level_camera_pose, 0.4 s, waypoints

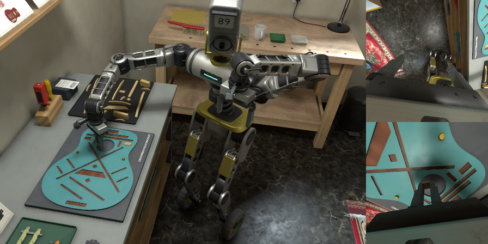R -358 1106 1185, 1 100 0, -67 0 74, 16. L 200 756 956, 0 100 0, -76 0 64, 110. Base. Camera 1181, 2 64 77, 100 -3 0
R410776546501600500433500574016 L550689489500600500424500564110 B500500500

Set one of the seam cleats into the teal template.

R409781524501600495440504580000
